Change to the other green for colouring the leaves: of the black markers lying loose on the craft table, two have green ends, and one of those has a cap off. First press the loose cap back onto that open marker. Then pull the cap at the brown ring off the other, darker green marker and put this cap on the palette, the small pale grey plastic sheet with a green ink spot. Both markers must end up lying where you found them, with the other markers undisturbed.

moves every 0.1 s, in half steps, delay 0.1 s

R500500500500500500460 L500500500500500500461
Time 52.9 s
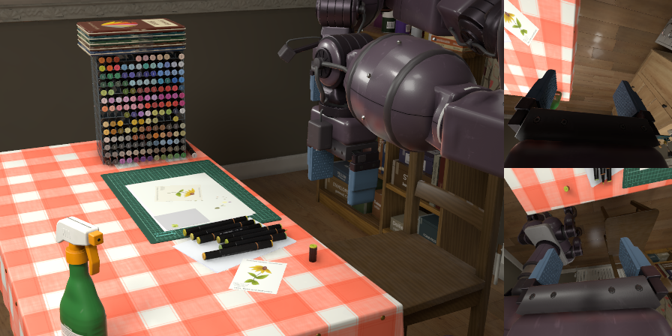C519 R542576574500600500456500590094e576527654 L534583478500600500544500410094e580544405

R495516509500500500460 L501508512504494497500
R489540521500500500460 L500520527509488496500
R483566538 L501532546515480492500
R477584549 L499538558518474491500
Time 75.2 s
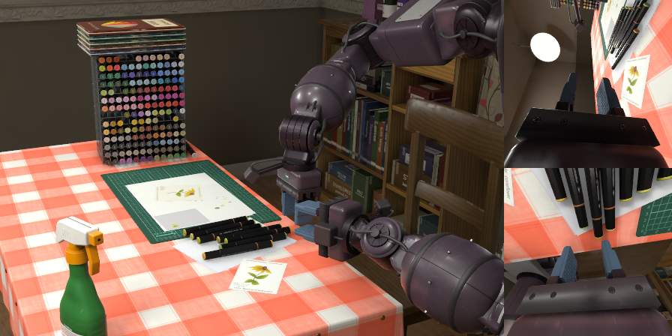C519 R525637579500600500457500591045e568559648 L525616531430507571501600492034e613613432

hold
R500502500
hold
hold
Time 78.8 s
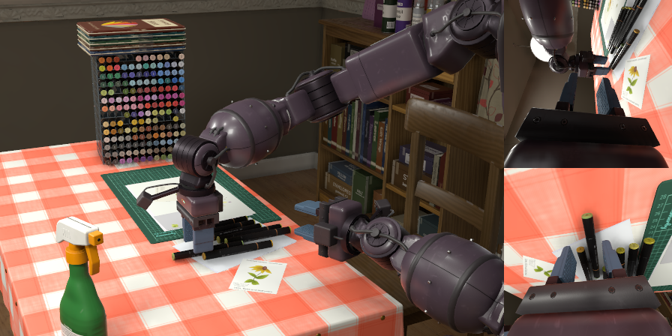C519 R474641554501600500458500591045e539581612 L525616531430507571501600492034e613613432

hold
hold
hold
hold
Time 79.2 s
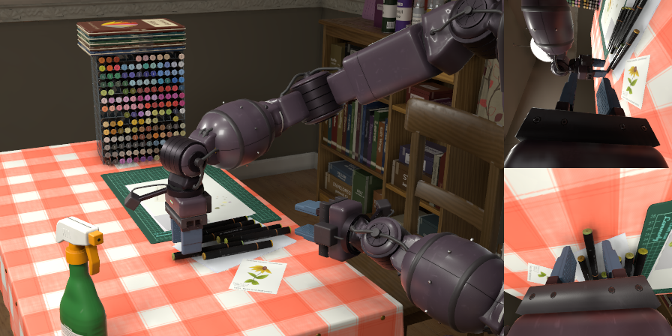C519 R470641553500600500458500591045e537580607 L525616531430507571501600492034e613613432

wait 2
R499510502500502500489
R498522504
R500530504500504500500
R498526504
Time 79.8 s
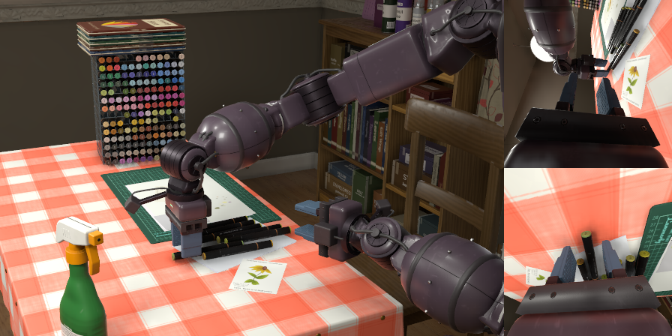C519 R470644554500600500459500591044e537581607 L525616531430507571501600492034e613612432

R499516502
hold
R500500500
R500498500500500500466
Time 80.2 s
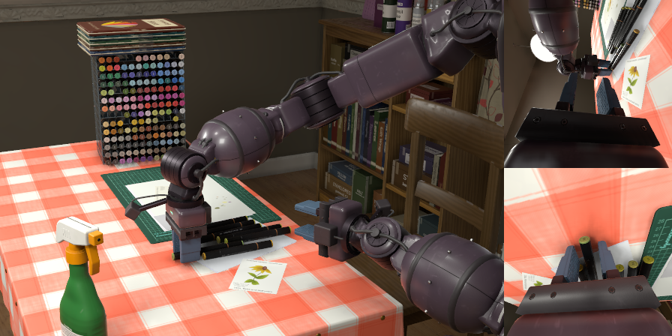C519 R470647554500600500460500592034e537582606 L525616531430507571501600492034e613612432

hold
R500500500
hold
hold
hold
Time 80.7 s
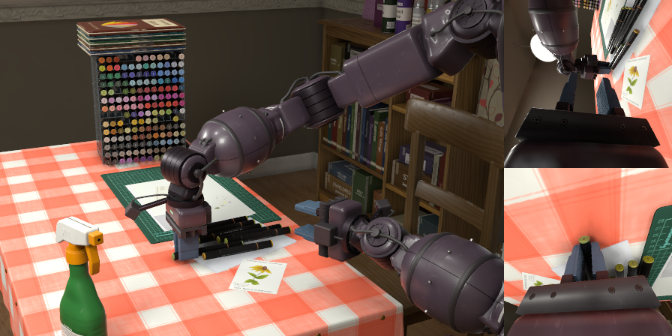C519 R470647554500600500460500592015e537582606 L525616531430507571501600492034e613613432

R500476500
R500452500
R506436497500502500500e499480520
R517440489496504498500
R536442478488514496500
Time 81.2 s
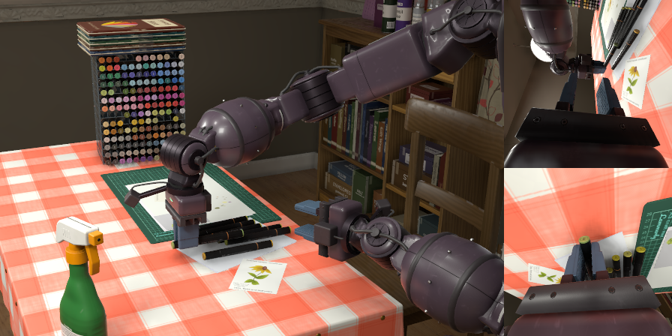C519 R470639554500600500460500592015e537579608 L525616531430507571501600492034e613612432

R551440468480522494500
R566442460477528493500
R569442454475530492500
R564448450475528492500e527514523
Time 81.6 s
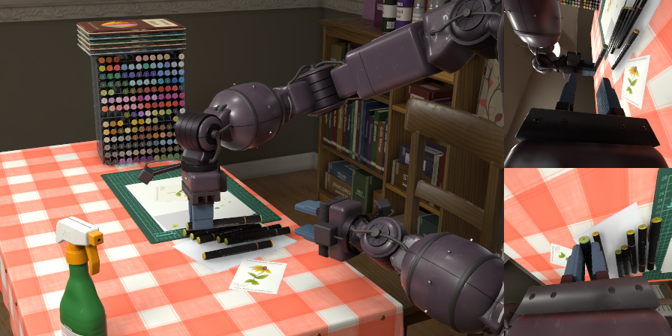C519 R482626547502599487475513596015e541578616 L525616531430507571501600492034e613613432

R554454447479524493500e520520508
R538468439487514495500
R524480436494506499500
R511492456
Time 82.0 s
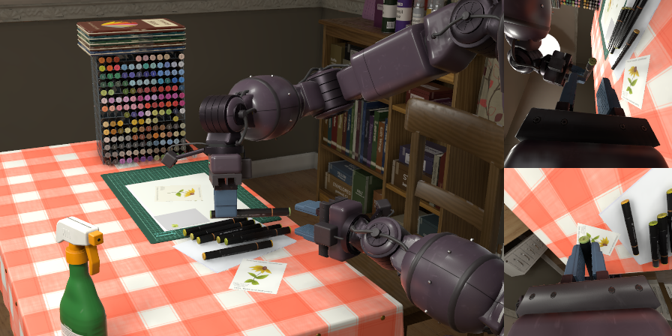C519 R491618538503597475489525596015e543581617 L525616531430507571501600492034e613613432

R505496482
hold
R500500500
hold
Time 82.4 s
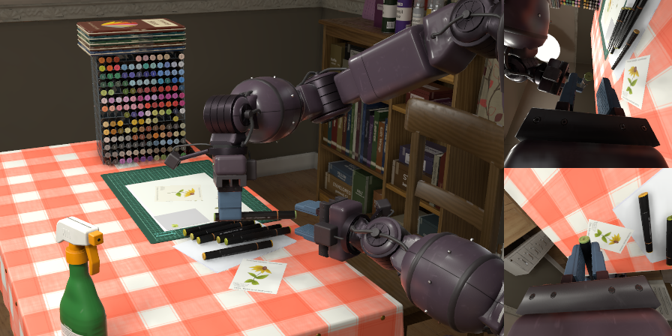C519 R492617532503597474489526596015e542582614 L525616531430507571501600492034e613613432

hold
hold
R500500500 L486502506500502500493
L471502512
L465502511
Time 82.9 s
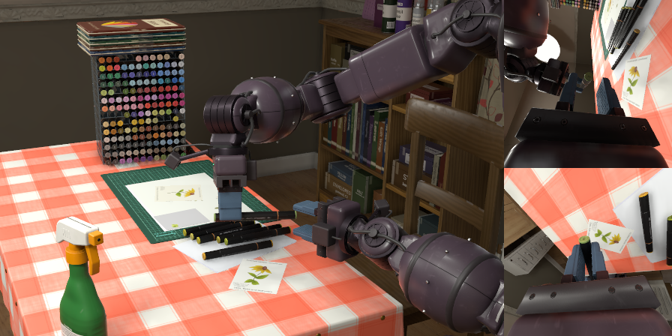C519 R492617532502597474489526596015e542582614 L523617531430507571501600492034e613612433

L470500505
L482500500
hold
hold
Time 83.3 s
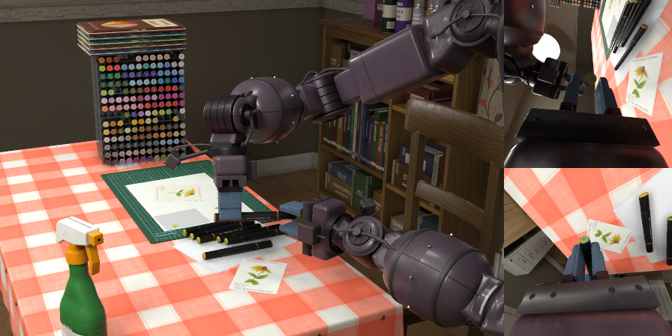C519 R492617532503597474489526596015e542582614 L518617533431507572501600492027e608610435

L500500500500498500473
hold
hold
hold
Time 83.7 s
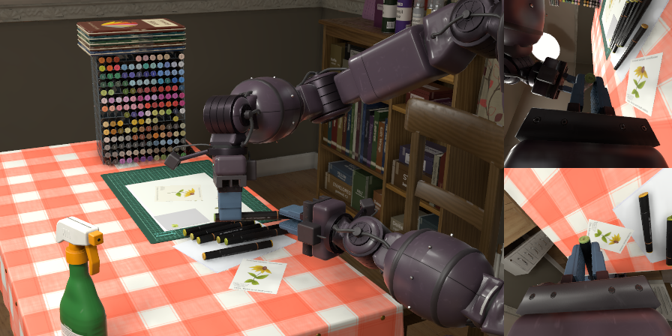C519 R492617532503597474489526596015e542582614 L518617533430507571501600492015e608610436

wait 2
L509500500
L520500501
L528500503
L530500502
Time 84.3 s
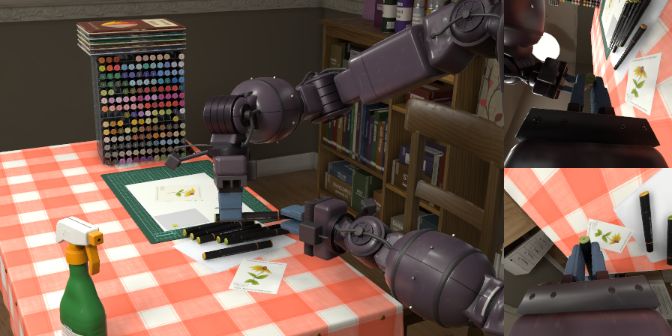C519 R492617532503597474489526596015e542582614 L521617533430507571501600492015e611612435

L540500505
L549500505e528514490
L536500505e521510490
L515500501
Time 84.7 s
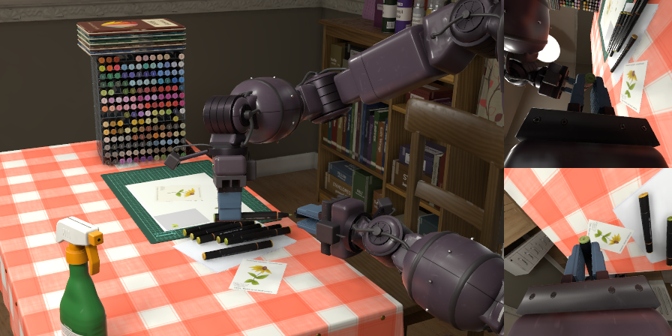C519 R492617532503597474489526596015e542582614 L528617534430507571501600492015e615614434

hold
hold
hold
R493506526 L500506500500502491500
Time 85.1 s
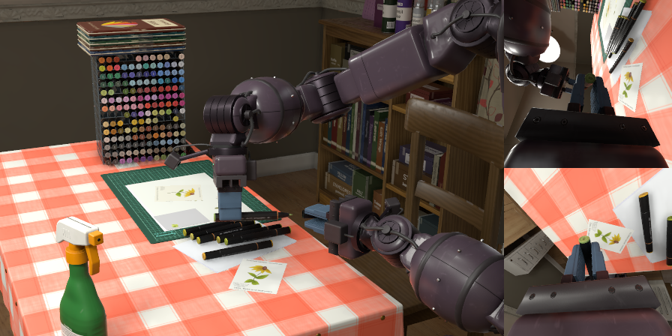C519 R492617532502597474489526596015e542582614 L530617534430507571501600492015e616615434

R485512551 L502510501499502479500
R471522564506492501500 L504512500500502469500
R463530555514482503500 L508516502501500462500
R449542546520476506500 L507518499502500461500
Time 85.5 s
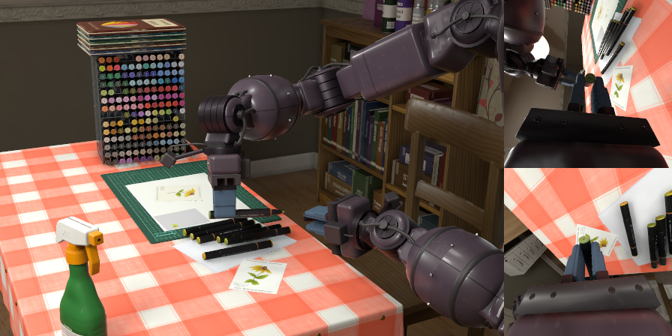C519 R487621542503598478483522596015e543579618 L530619534433519572520598492015e610610429

R440548543523472507500e477496475 L506516501502502461500
R435550543523472507500 L507516499501502460500
R438550538523472507500 L507516499501502460500
R450546531520478506500 L509516500501502460500
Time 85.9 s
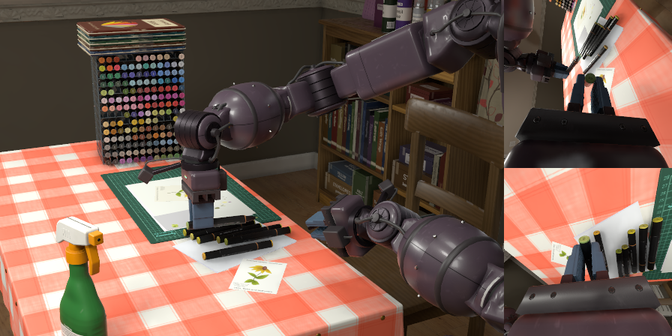C519 R475631551502600494465506593015e538578612 L532622534441536573546589493015e602602425

R465542520513484505500 L509514500502502461500e455452486
R481542510 L509516500502500461500e456450489
R494548503502496501500 L509514500502500461500
R499544502 L511514501502502461500
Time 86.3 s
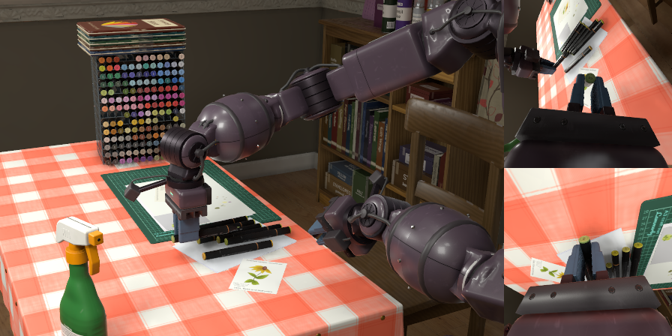C519 R470638554500600500458500591015e536579609 L534625534452547574566575495015e596595424

R500534500 L511514501501502460500
R500528500 L509514500501502460500
R501526498500500500513 L510512503502502461500
R500516500 L511512501502502461500e459440506
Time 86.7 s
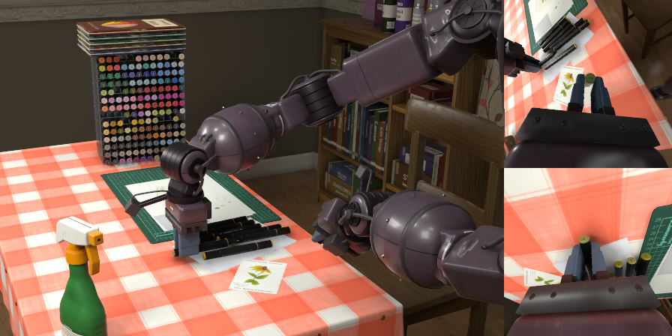C519 R470645554500600500458500591015e537581607 L536628534467558575584554494015e587585423

L509514500502502461500
L507512499501502460500
L509512500502500461500
R500502500 L509510500502500461500
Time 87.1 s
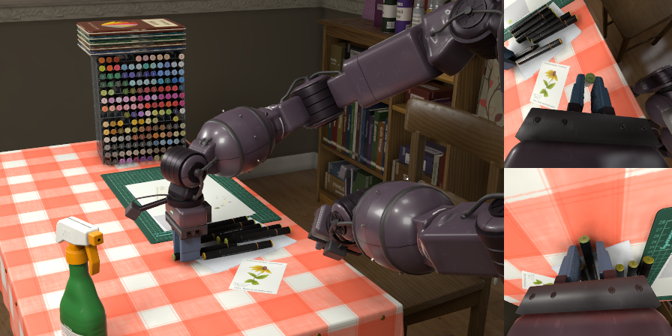C519 R470647554500600500458500591028e537582606 L537631534485564576595530494015e581575425

L511510501502502461500e503516515
L510508503502502465500
L508512502501502471500
L509530500500500482500
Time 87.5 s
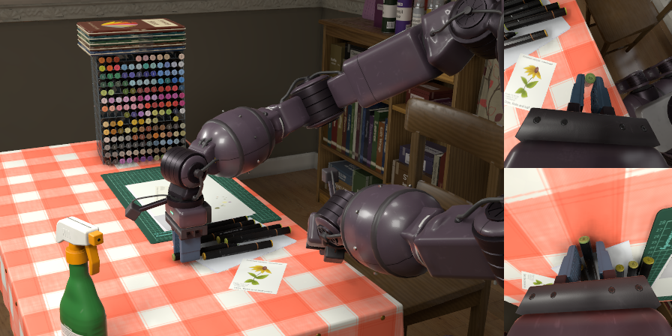C519 R470647554500600500458500591028e537582606 L539632535501564577600505494015e581577428

L507544499
L504552500
L500548500
L500538500
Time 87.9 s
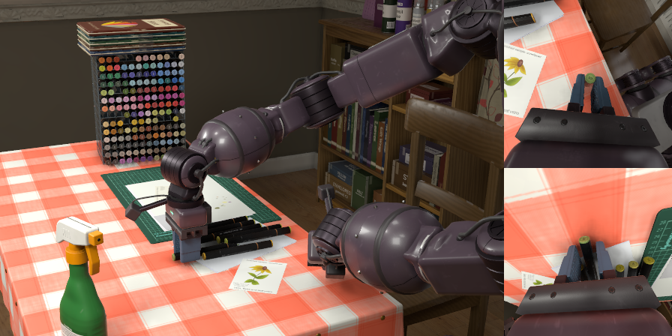C519 R470647554500600500458500591028e537582606 L540642535505564577600500494015e584585432

L500528500
hold
L500506500
hold
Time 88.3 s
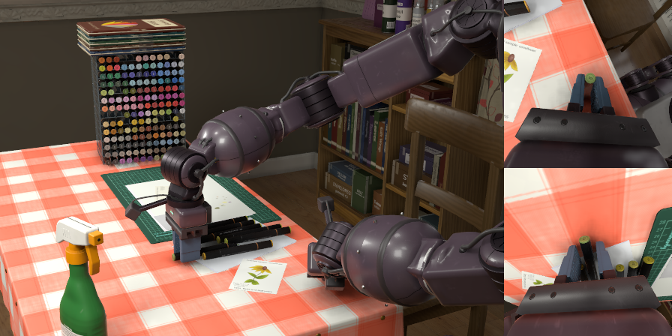C519 R470647554500600500458500591028e537582606 L540645535505563577600500494015e585587433

hold
R500478500500500500517 L500502500
R496460495 L500500500500500500511
R476462476e483492480
R461484453e472504445
R450496436e465506424 L498500499
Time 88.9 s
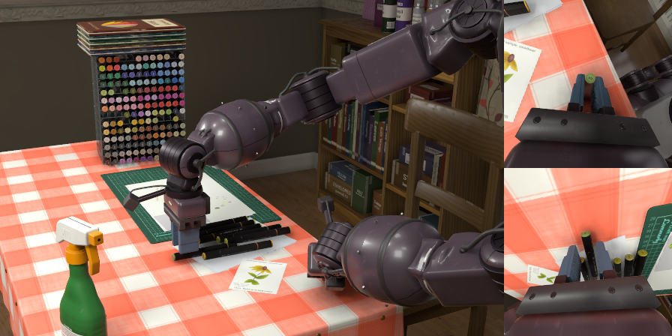C519 R468641551500600499458500591037e534581602 L541645535505563577600500494025e585587433

R452498441502500501500
R468506461
R488518485
R498526499
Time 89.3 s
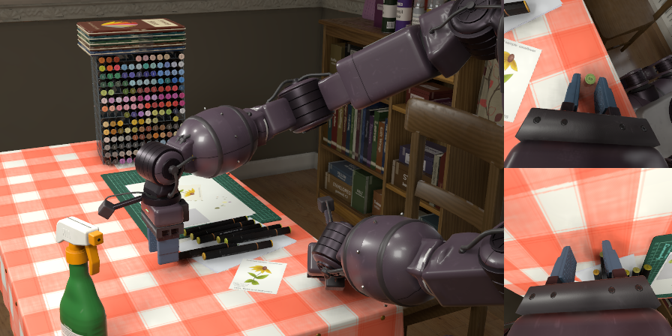C519 R460641541500600500458500591045e529581592 L540645535505563577600500494026e585587433

R504522502 L500496500
R517514506 L500476500
R530506516 L501454498e482464482
R541502521 L506442488
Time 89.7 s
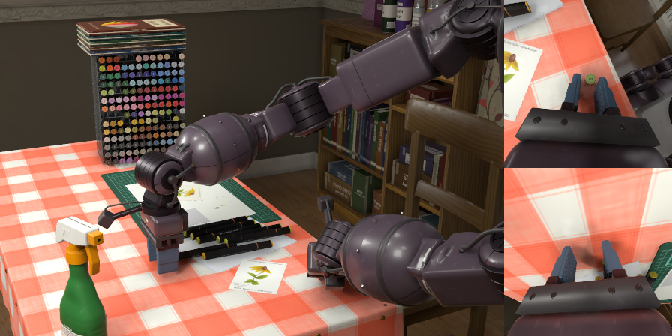C519 R461645542500600500458500591045e530582591 L540644534505563577600500494026e585586432

R542500519 L515446472
R544502520 L530458441
R542500519 L540466419
R544500520e526506541 L547474405
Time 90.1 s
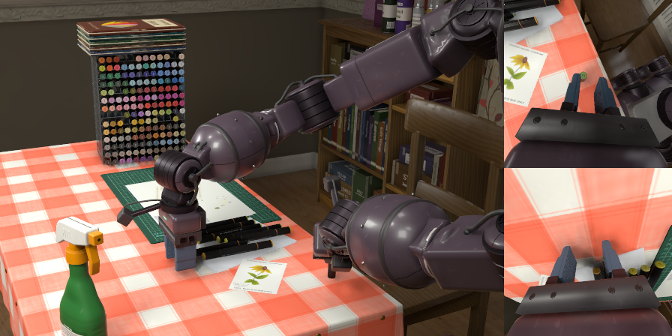C519 R469645545500600500458499591045e534583600 L543633529504564577600500494026e583578422

R542500519 L547474405
R541502521 L541478416
R542500519 L535482432e536478435
R542500519498500499500 L520490461
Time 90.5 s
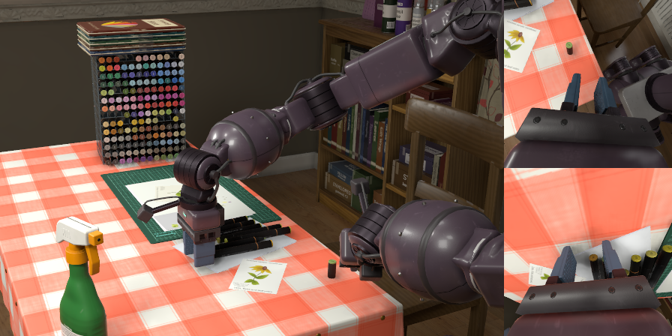C519 R479645550499600501458499591045e540583610 L553627509504564577600500494026e594573401

R538496517 L508496484
R521474511
R508446502500500500510
R511430492501504503500e498476517
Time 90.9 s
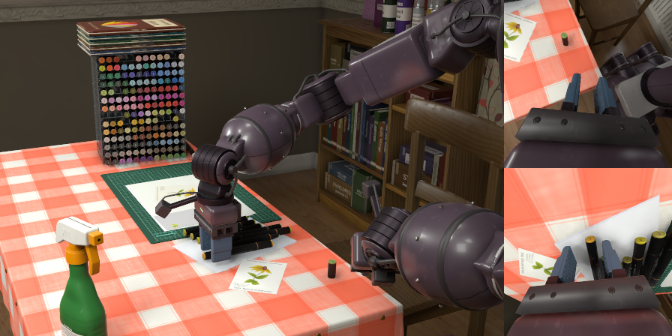C519 R485644553500600500458500591045e543582615 L555626505505564577600500494026e595572399

R529436488500510504500e507482522
R551458484499518511500e520496526
R566480480498526517500
R581498474497530519500
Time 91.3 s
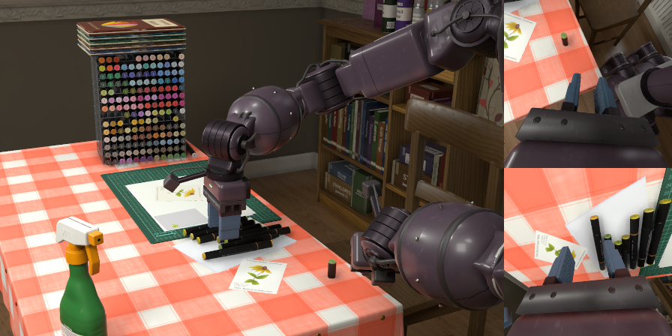C519 R490631551495600500464498593055e544578620 L555626505505563577600500494026e595572399

R586500472496532521500
R591500473498532521500
R592500473498532521500e539540507
R592500475496532521500e541548499
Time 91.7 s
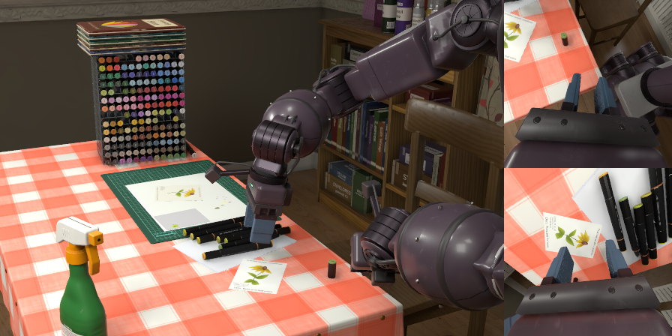C519 R507631546481598501485496599055e551582624 L555626505505563577600500494026e595572399

R592500475496532521500e540552492
R590498474498530521500e525538486
R588498473499530520500e501518480
R579498478498528517500e481502479
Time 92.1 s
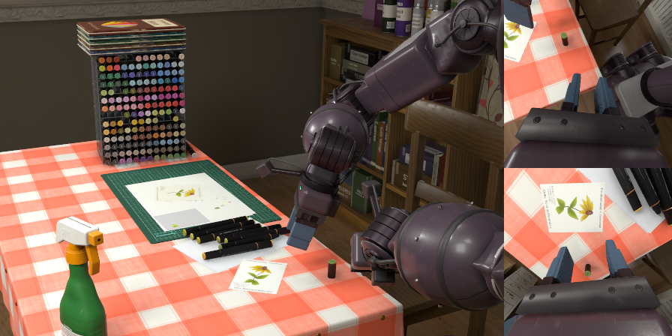C519 R525631541467594505507498600055e558591623 L555626505505563577600500494026e595572399

R565500484497522514500e478500477
R539500491498514508500e483500485
hold
hold
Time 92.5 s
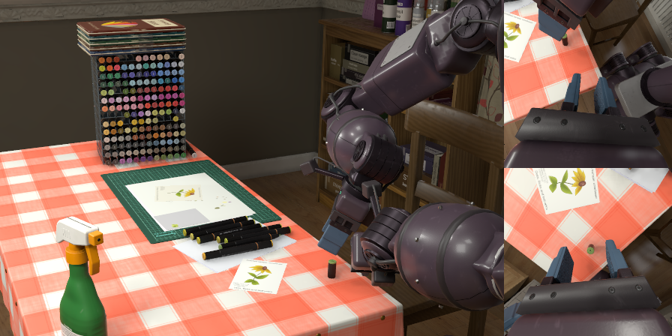C519 R538631537459591509523500597055e555592619 L555627505505563577600500494026e595572399

hold
hold
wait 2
R497524501502498501477e493494501
R497544501e487488500
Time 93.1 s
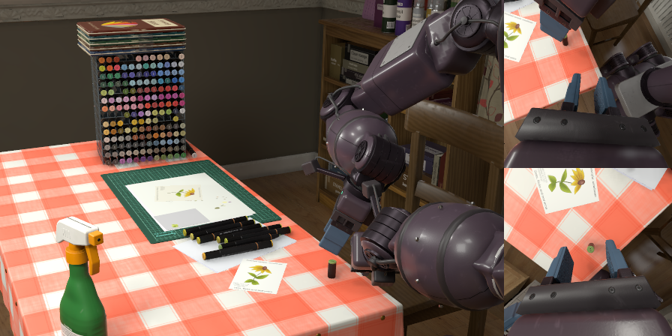C519 R538631537459591510523500597055e555592619 L555626505505563577600500494026e595572399

R497550501500500500500e492494498
R498540499
R502536501
R500532500
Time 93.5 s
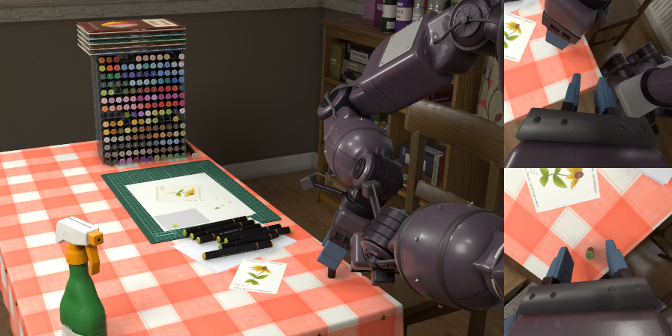C519 R538639537459590510523500597055e554591619 L555626505505563577600500494026e595572399

R500522500
hold
hold
R500498500500500500468
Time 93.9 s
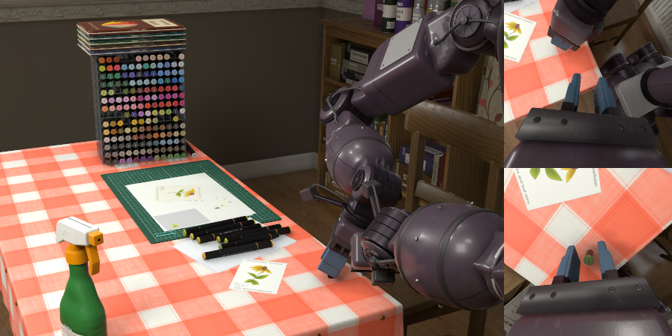C519 R538644537459591510523500597032e555592618 L555626505505563577600500494026e595572399

hold
hold
hold
hold
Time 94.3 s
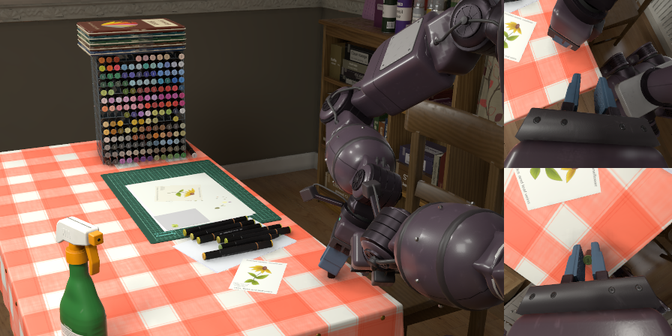C519 R538644537459591510523500597014e555592619 L555626505505563577600500494026e595572399

hold
R499472502
R493446505
R469438525
R445456546
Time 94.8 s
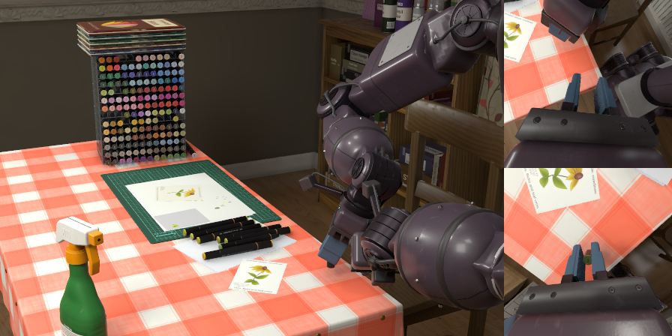C519 R537637538459591509523500597014e553590619 L555626505505563577600500494026e595572399

R423476562
R416492567
R414498570
R413500572
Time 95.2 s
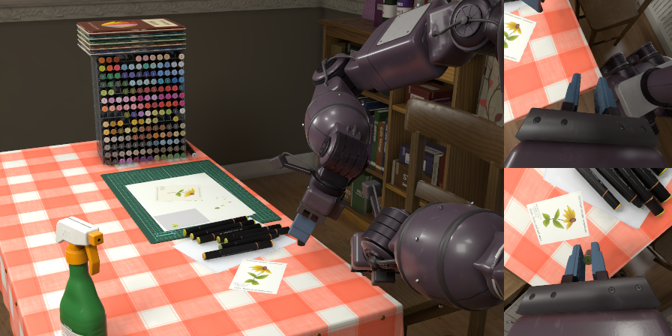C519 R522632550459591510523500597014e551575628 L555626505505563577600500494026e595572399

R413500572
R414500570
R414498570
R414498570e503460515
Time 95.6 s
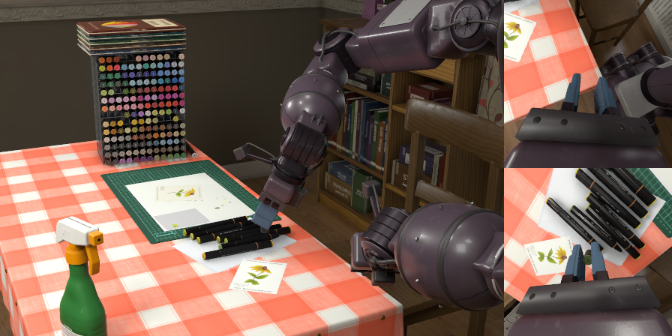C519 R504632564459591509523500597014e551562636 L555626505505563577600500494026e595572399

R414498570
R415500569
R414498570
R412498570
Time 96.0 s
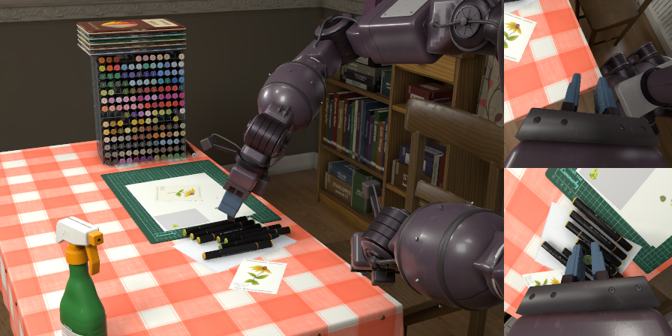C519 R485632580459591509523500597014e551553638 L555626505505563577600500494026e595572399

R414498570
R415500569502500501500
R420502564
R428506557
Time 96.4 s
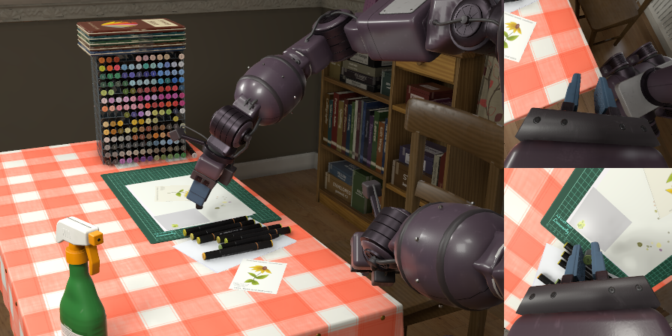C519 R470631592459591509523500597014e550552637 L555626505505563577600500494026e595572399

R448518543
R468532526
R487542511
R496544503
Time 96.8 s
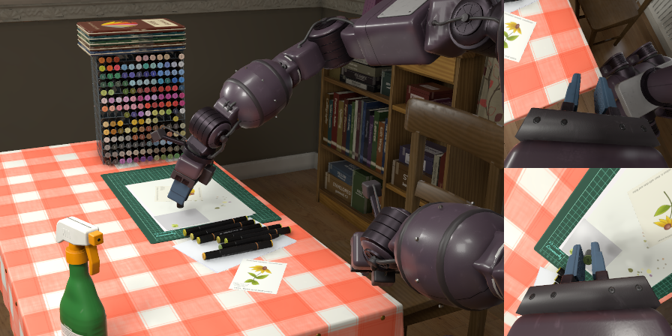C519 R460637600458590510523500597014e547557634 L555626505505563577600500494026e595572399

R500538500
R501528498
R500514500
hold
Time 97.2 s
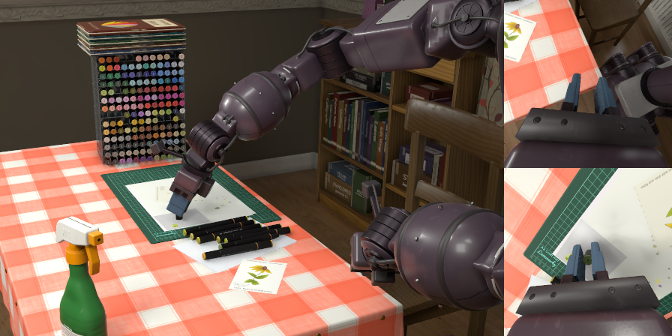C519 R460642600458590510523500597014e547561632 L555626505505563577600500494026e595572399

hold
R500502500
R500500500501500498514
hold
R500500500
hold
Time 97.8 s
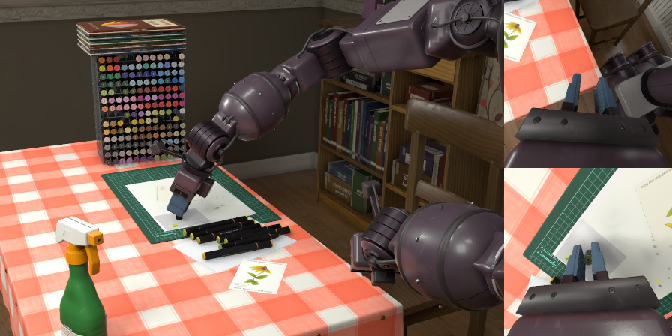C519 R460642600459591510523500597014e546561632 L555626505505563577600500494026e595572399

hold
R500500500
R500496500
R500478500
